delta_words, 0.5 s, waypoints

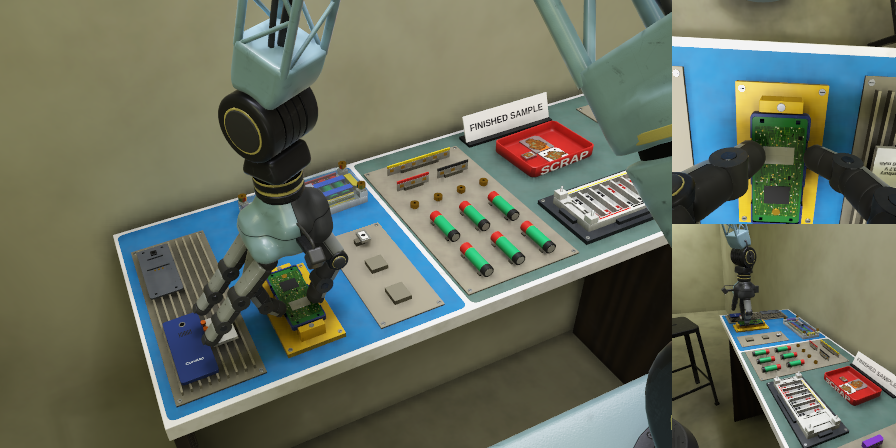R -96 623 633, 0 100 0, -92 0 -40, 30, tips 0 -27 176, 30 125 157, 0 26 178, -30 122 160. Base. Camera 670, -4 62 78, 100 7 0

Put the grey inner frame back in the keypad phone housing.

R left 45 up 24 away 21 tipaway 0 open 7t500496501i500501500m500503500r500503497 B500500500
